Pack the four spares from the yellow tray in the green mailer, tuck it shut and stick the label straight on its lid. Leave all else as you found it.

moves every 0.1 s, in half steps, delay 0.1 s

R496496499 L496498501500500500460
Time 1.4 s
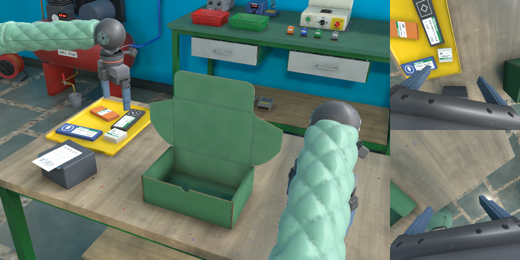C530 R563645406500600500565500424110e507610294 L440642536500600500565500424110e317604563

L498506514500496500500
L498520535500488500500
R497496501 L499540563500478500500
L500556586500468500500
L502566601501464498500e499534510
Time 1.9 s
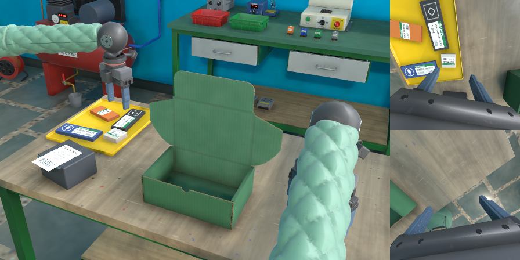C530 R563645406500600500565500424110e507610294 L440648545499600500573501432070e316607564

L502570607501462498500e503534509
L499566602501462498500e508532509
L499562598500464500500
L500548580501472498500
L500534554501482498500
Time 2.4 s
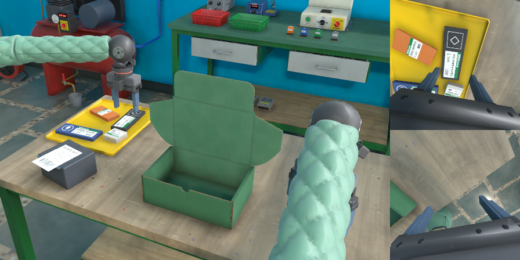C530 R563645406500600500565500424110e507610294 L441665571499600499591500458070e314615566

L499516529503490499500
L497504510502496501500
hold
hold
hold
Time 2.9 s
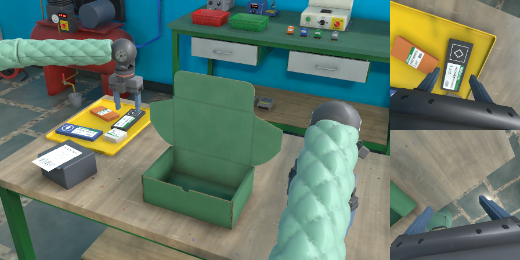C530 R563645406500600500565500424110e507610294 L441669576500600500594500465070e314617567

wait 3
L496496499
hold
L496496501
L496496501
hold
L498500499
L498514499
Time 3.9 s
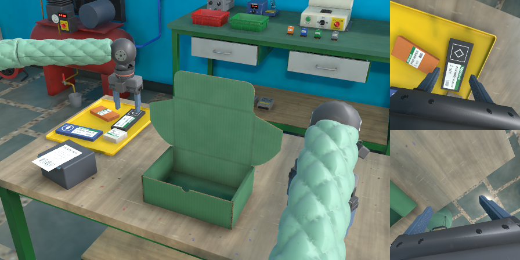C530 R563645406500600500565500424110e507610294 L441669576500600500593500464070e314617567

L498528499
L496538499
L498540499498498499496e516518503
L498534499e514514502
L498522499
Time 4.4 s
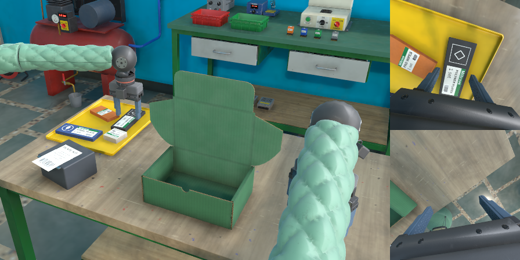C530 R563645406500600500565500424110e507610294 L441676576500600500594500465070e314620567

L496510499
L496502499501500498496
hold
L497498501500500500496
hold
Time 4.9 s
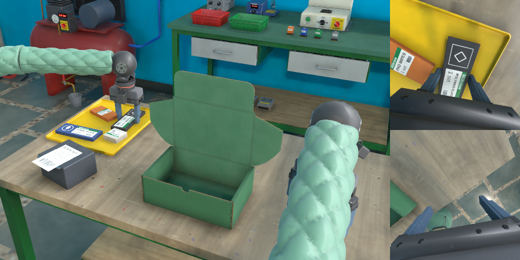C530 R563645406500600500565500424110e507610294 L441679576501600500594499465062e314621568

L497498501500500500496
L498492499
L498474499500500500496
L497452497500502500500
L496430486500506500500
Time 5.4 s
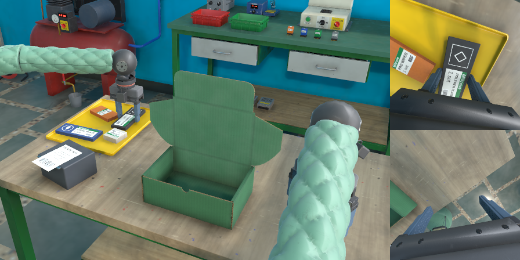C530 R563645406500600500565500424110e507610294 L441677576500600499594500465059e314621568

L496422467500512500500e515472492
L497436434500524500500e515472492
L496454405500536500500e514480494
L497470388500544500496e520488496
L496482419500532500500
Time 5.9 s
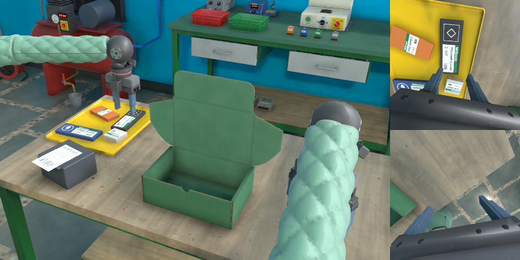C530 R563645406500600500565500424110e507610294 L441662561500600500585500447055e314614566

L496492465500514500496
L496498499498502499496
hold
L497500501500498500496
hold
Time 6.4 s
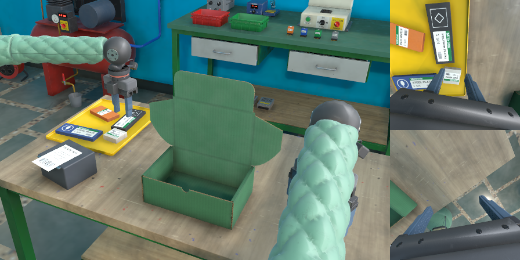C530 R563645406500600500565500424110e507610294 L441661553500600499579499439043e314613566

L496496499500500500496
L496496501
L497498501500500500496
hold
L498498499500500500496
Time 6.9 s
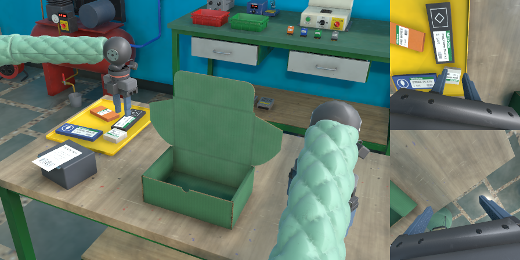C530 R563645406500600500565500424110e507610294 L441661553500600500579500439035e314613566

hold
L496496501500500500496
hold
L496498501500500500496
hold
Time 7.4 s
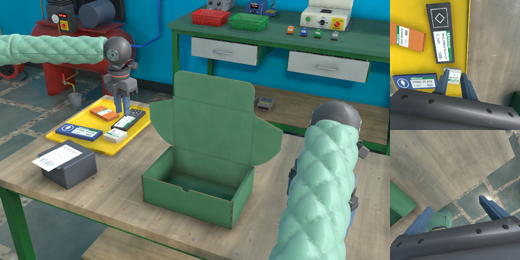C530 R563645406500600500565500424110e507610294 L441661553500600500579500439023e315613566

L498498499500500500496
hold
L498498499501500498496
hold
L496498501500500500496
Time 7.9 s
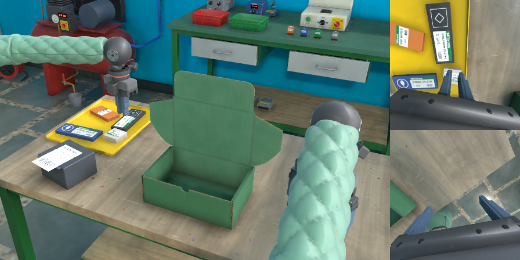C530 R563645406500600500565500424110e507610294 L441661553500600500579500439015e315613566

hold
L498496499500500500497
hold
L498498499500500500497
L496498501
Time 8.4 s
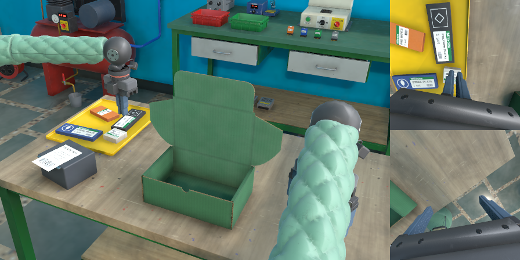C530 R563645406500600500565500424110e507610294 L441661553500600500579500439000e315613566

L497498503500498500540
L499506525500492500540
L498516552500482500540
L500528582498472499540
L501534599501464498540e513520504
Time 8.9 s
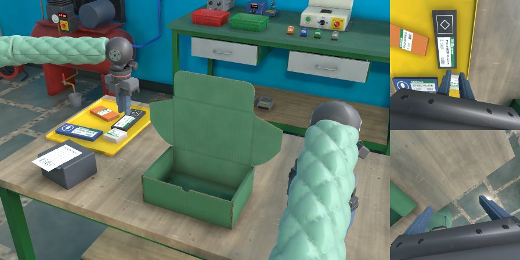C530 R563645406500600500565500424110e507610294 L441663560500600500584500446029e315614566

L502528587501468498531e516514503
L501516557503478499500
L499506525
L498502508500496500500
hold
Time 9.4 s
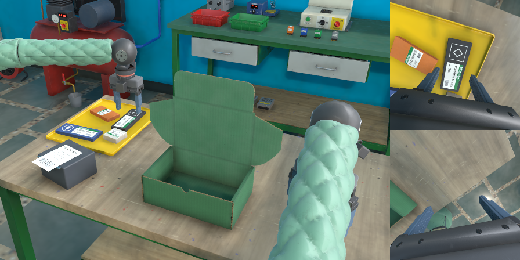C530 R563645406500600500565500424110e507610294 L442669576500600500593500463071e315617567

L498496499500500500500
hold
hold
L496512501
L496526501
L496540501500498500500
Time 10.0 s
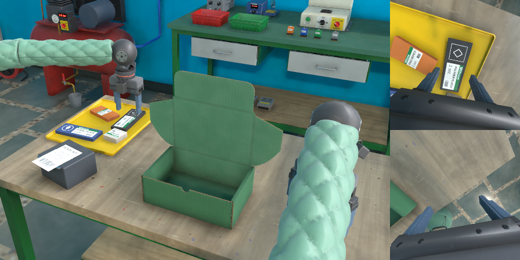C530 R563645406500600500565500424110e507610294 L442671576500600500593500463071e315618567

L496542501501498498495
L496534501
L496524499500500500495
L498510499
L498502499500500500495
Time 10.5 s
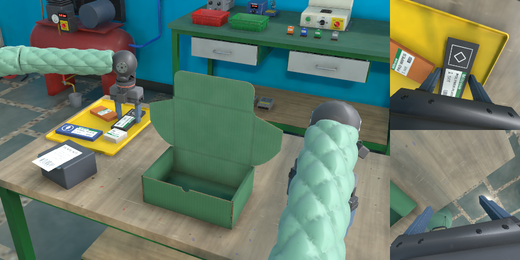C530 R563645406500600500565500424110e507610294 L441679576500600500593500464066e314622568

hold
L498498499500500500495
L498498499500500500495
Le515498498
L498496499500500500495
hold
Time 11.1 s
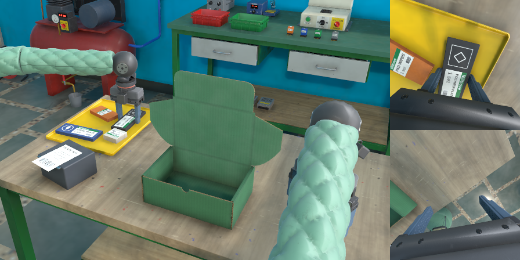C530 R563645406500600500565500424110e507610294 L441680576500600500593500464061e314622568

hold
hold
L496496501501500498495
hold
L496496499500500500504
L498498499
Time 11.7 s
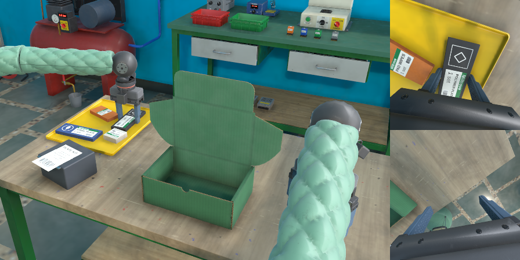C530 R563645406500600500565500424110e507610294 L441679576500600500593500464059e314621568

hold
L497486501
L498466499
L498442493500502500500
L496424480500508500500e513474493
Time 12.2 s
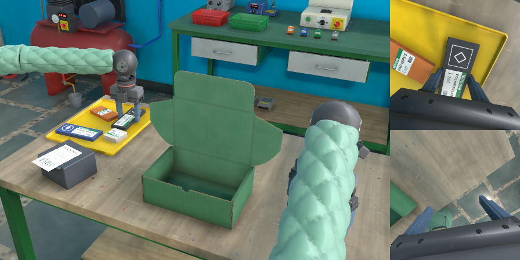C530 R563645406500600500565500424110e507610294 L442677576500600500593500464059e314621567

L495426455500518500500e511474493
L495442421500530500500e513478493
L495462394500540500500e516486495
L496470379500546500500e520488496
L496474371498548499500e526490496
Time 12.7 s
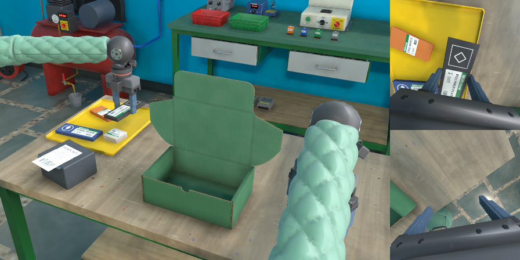C530 R563645406500600500565500424110e507610294 L441662561500600501584500446059e314614566

L496476367498550499500e531490495
L495478369500552500500e540490494
L501478370500552500500e549488492
L509480369497556501500e564486489
L522484375497558501500e578490486
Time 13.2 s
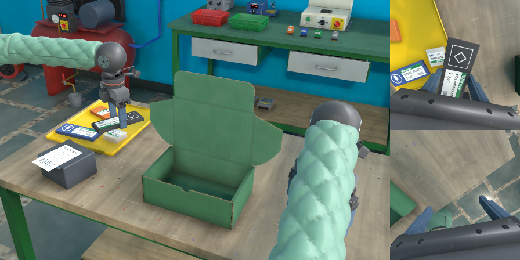C530 R563645406500600500565500424110e507610294 L441657527501600501553501415059e320610564

L537488382500562500500e594492481
L553492384500566500500e608498477
L566494389500564500500e620502470
L577496394498560499500e627502462
L587496410498550499500e625502455
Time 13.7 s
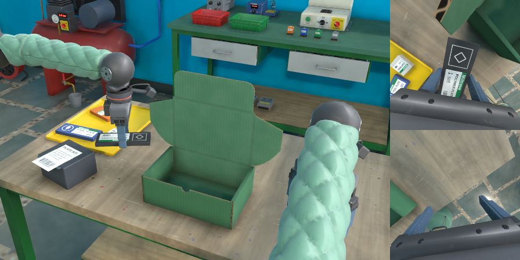C530 R563645406500600500565500424110e507610294 L453655497500600501500501400059e343607559

L596496419500542500500e625502449
L606496428501530498500e629510442
L614496437501522498500e625510436
L618498445501514498500e620512431
L616496450501512498500e613510426
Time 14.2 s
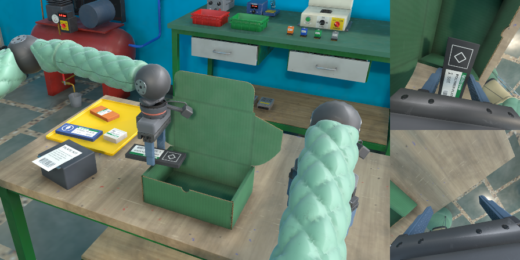C530 R563645406500600500565500424110e507610294 L479655477499600500467500406059e373606546

L604496455501510498500e602514429
L582494465501508498500e579516441
L553496479499506497500e555512457
L521496494e527510479
L501494503
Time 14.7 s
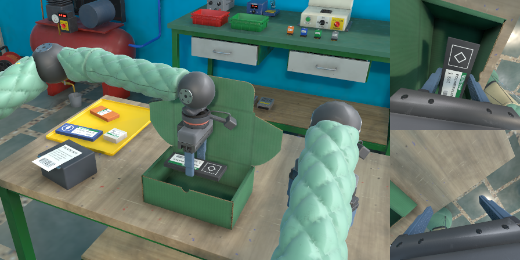C530 R563645406500600500565500424110e507610294 L503655466500600500458500409059e394607531

hold
hold
L498522499
L498552499
L497584501e518550503
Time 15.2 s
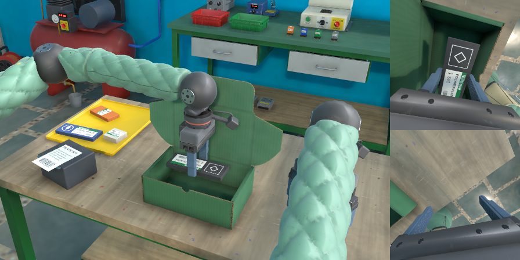C530 R563645406500600500565500424110e507610294 L504656466500600500458500409059e394608531

L497594503e518554503
L496584501e516550503
L496562499
L498532499
L496514499500500500513
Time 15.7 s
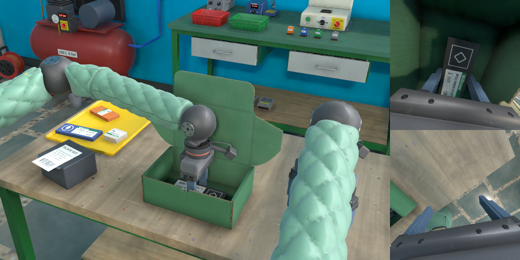C530 R563645406500600500565500424110e507610294 L504678466500600500458500409059e395618533

hold
hold
hold
hold
hold
L497476501
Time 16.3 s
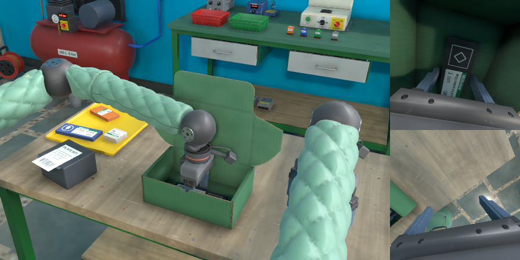C530 R563645406500600500565500424110e507610294 L503680466500600500458500409072e396619534

L497454501
L496426501
L494412500e502466486
L483408507e492458491
L466424515
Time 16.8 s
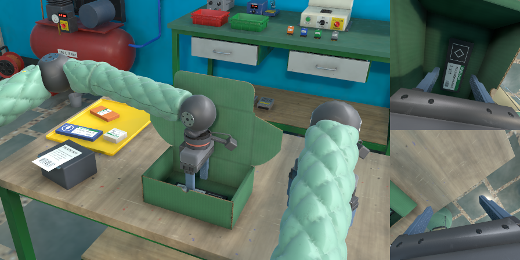C530 R563645406500600500565500424110e507610294 L503667466500600500458500409072e395613533

L440444530500498500500
L419464544
L400480553e424498556
L386490557e412502561
L381496559500498500500e403508562
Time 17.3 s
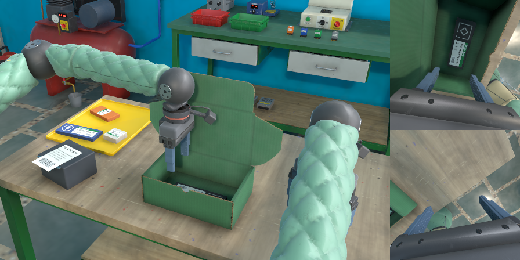C530 R563645406500600500565500424110e507610294 L488655474500600500459500409072e380607542

L382498562e400514559
L385500565e397516554
L389502568499498502500e397520549
L396506577e396526545
L402508585e395530541
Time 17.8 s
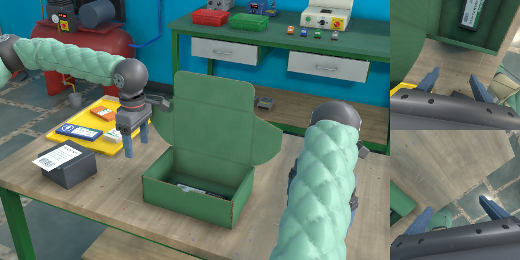C530 R563645406500600500565500424110e507610294 L458655490501600500460500408072e351609557

L408514595e393532536
L415516597500498500500
L416518602
L416520602502498501500e395538520
L417520598e400532513
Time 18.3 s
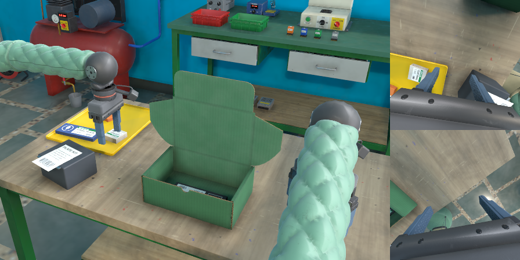C530 R563645406500600500565500424110e507610294 L436659514501600500461500408072e320616566

L413522598e399536508
L413522597500498500500e398538504
L414522595e402536499
L414522593500498500500e408532494
L424520581
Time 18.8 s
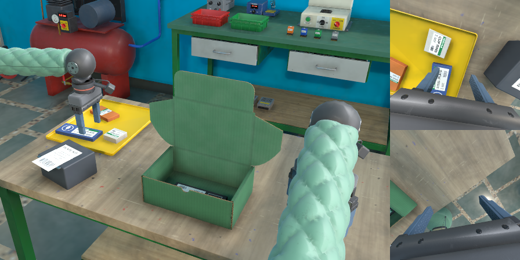C530 R563645406500600500565500424110e507610294 L414665539501600500462500407072e291625567

L444514560
L465506537502498501500
L482502517
hold
L498498499
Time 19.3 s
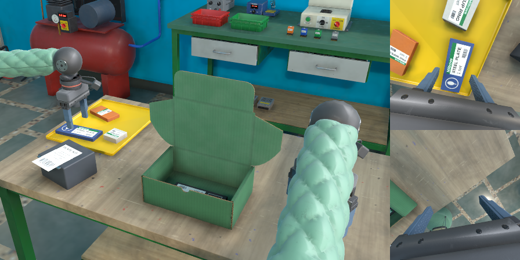C530 R563645406500600500565500424110e507610294 L402669553501600500463501407072e276630566

hold
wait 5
L501498498
hold
hold
hold
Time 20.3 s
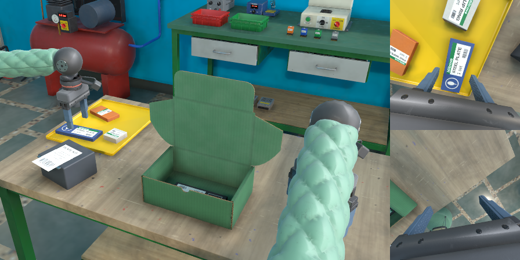C530 R563645406500600500565500424110e507610294 L402669553500600501463501407072e277630566

L496510499
L496524499497500501500
L498538499
L498540499500500500494
L499534497
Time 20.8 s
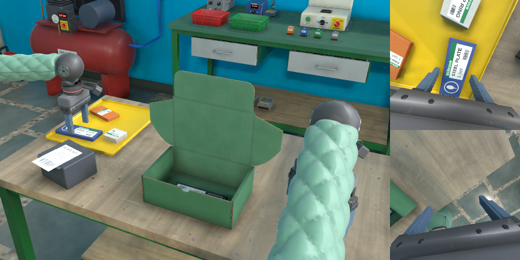C530 R563645406500600500565500424110e507610294 L402675553500600499463499407072e277632566

L497524497500500500494
L499512497500500500494
L498502499
L498496499500500500494
hold
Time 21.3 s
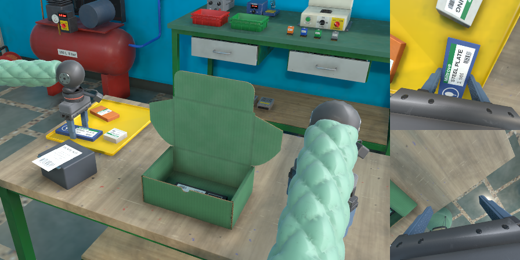C530 R563645406500600500565500424110e507610294 L402679552500600500463500407059e276634566

L498496499500500500494
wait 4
L497496501
hold
hold
hold
L499476497e510486501
L502454492
L523438472
L548434446500502500500
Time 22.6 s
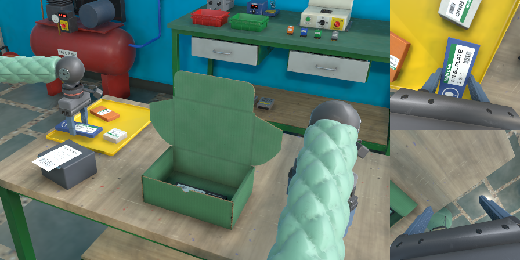C530 R563645406500600500565500424110e507610294 L402674552500600500464499407059e277632566

L572438424
L582444412500502500500e613458508
L584454407e614458504
L580456404501502498500e618458497
L577464400e619468493
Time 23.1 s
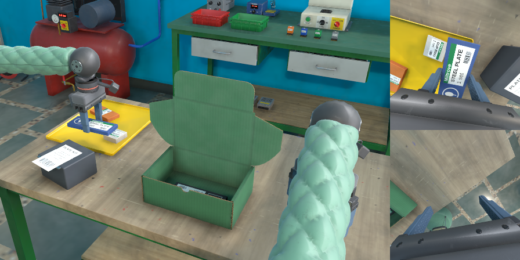C530 R563645406500600500565500424110e507610294 L422662532499600500462500407059e299622568

L578470399e623470488
L578476397498502499500e625470482
L576478398e622472477
L580478399500502500500e626476472
L582480406e626480466
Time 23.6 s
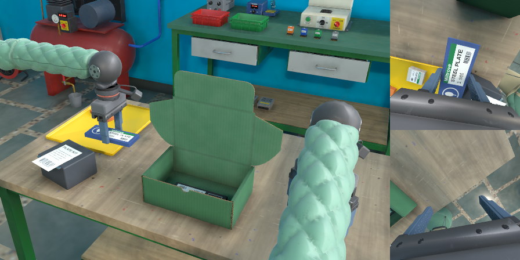C530 R563645406500600500565500424110e507610294 L443656506499600500461499408059e328613564

L588482412500502500500e626482460
L595486418499502497500e626486453
L602488429499502497500e622492450
L608492435e625496443
L611492440501502498500e622500438
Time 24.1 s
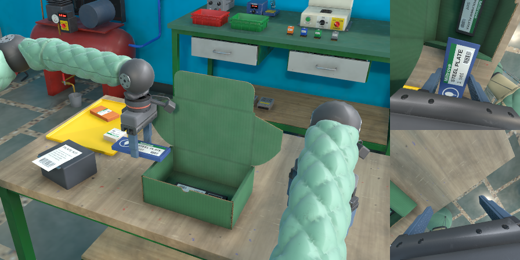C530 R563645406500600500565500424110e507610294 L467654484499600499460499409059e358608554

L613494439e623504429
L613492441501502498500e617506426
L605494445e609508425
L590492455e592508432
L565492468e569510446
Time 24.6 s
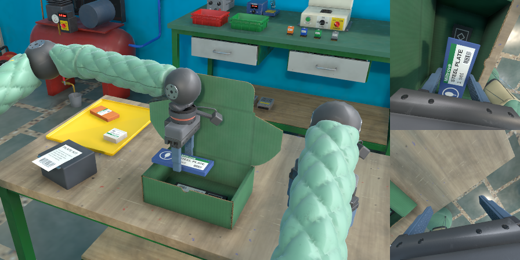C530 R563645406500600500565500424110e507610294 L496654469499600500458499409059e386606537

L531492487e541512469
L509494499e522510484
Le513508492
L497492503500502500500
L497492501
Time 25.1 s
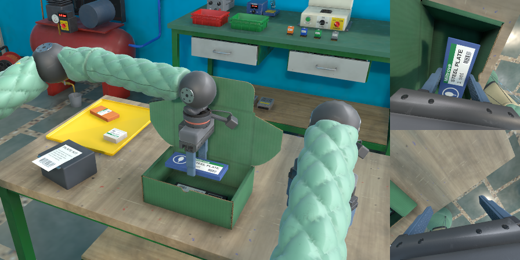C530 R563645406500600500565500424110e507610294 L503654466500600500458500409059e394607531

hold
hold
hold
hold
L495492503
hold
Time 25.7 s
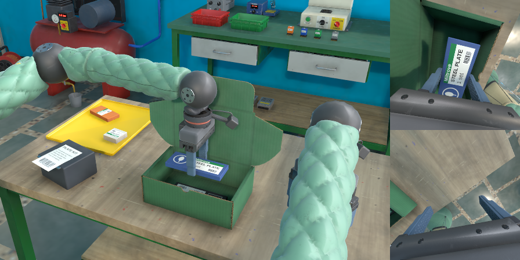C530 R563645406500600500565500424110e507610294 L503654466500600500458500409059e394607531

hold
hold
L496516499
L496544499
L496572499e515548505
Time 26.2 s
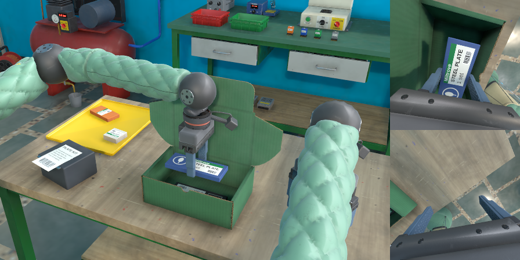C530 R563645406500600500565500424110e507610294 L503657466500600500458500409059e394607531

L497580501e516546503
L496572501e516544501
L496550499e515536498
L496522499e514524496
L498510499500500500513e513516493
